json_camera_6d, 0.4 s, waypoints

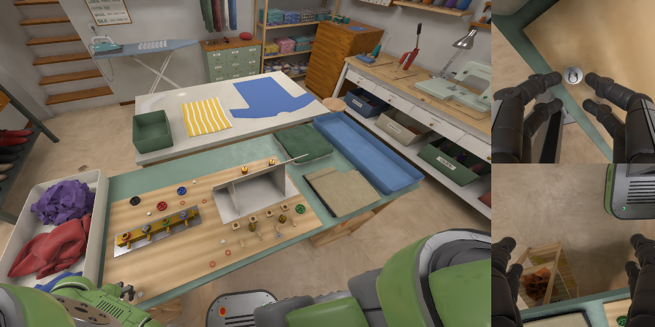R 486 398 540, 0 65 76, -99 8 -7, 126, tips 18 -74 147, 18 74 147, -18 74 147, -18 -74 147. L -429 490 623, 0 65 76, 22 -74 64, 25, tips 18 21 147, 18 -21 147, -18 -20 147, -18 20 146. Base. Camera 828, 0 -65 -76
{"right": {"position": [0.486, 0.398, 0.540], "rotation": [0.101, 0.756, -0.646, -0.995, 0.077, -0.066], "gripper": 0.126, "thumb": [0.018, -0.074, 0.147], "index": [0.018, 0.074, 0.147], "middle": [-0.018, 0.074, 0.147], "ring": [-0.018, -0.074, 0.147]}, "left": {"position": [-0.429, 0.490, 0.623], "rotation": [-0.976, -0.165, 0.142, 0.217, -0.741, 0.635], "gripper": 0.025, "thumb": [0.018, 0.021, 0.147], "index": [0.018, -0.021, 0.147], "middle": [-0.018, -0.020, 0.147], "ring": [-0.018, 0.020, 0.146]}, "base": [0.000, 0.000, 0.000]}

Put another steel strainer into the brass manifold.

{"right": {"position": [0.486, 0.398, 0.540], "rotation": [0.101, 0.756, -0.647, -0.995, 0.077, -0.066], "gripper": 0.126, "thumb": [0.018, -0.074, 0.147], "index": [0.018, 0.074, 0.147], "middle": [-0.018, 0.074, 0.147], "ring": [-0.018, -0.074, 0.147]}, "left": {"position": [-0.429, 0.490, 0.623], "rotation": [-0.976, -0.165, 0.142, 0.217, -0.741, 0.635], "gripper": 0.013, "thumb": [0.018, 0.013, 0.147], "index": [0.018, -0.014, 0.147], "middle": [-0.018, -0.013, 0.147], "ring": [-0.018, 0.013, 0.147]}, "base": [0.000, 0.000, 0.000]}
